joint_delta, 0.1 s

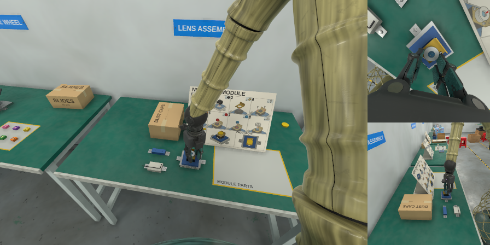R joints 142 8 10 127 -39 -20 31, 575 -181 67, 0 1 -100, 15 -99 -1, 32. Torso joints 610. Base. Camera 132 -25 667, 73 -19 -65, -25 -97 0

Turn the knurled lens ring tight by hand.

R505451481498636523660468
